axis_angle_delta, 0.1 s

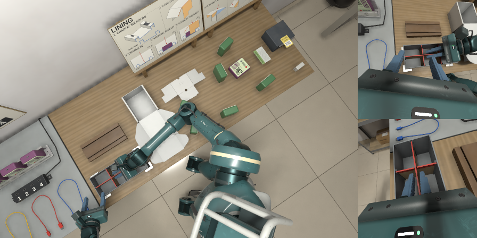R 536 -23 74, 54 54 -65, 71 -71 0, 14. L 567 71 220, 32 -60 -74, -88 -47 0, 64. Base. Camera 255 -190 1267, 3 -14 -99, -98 -21 0

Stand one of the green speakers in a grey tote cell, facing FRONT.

right position: -0.3 0.1 2.6; rotation: -0.16 0.21 0.96 2.1; gripper: 5.4
left position: 0.0 0.0 0.0
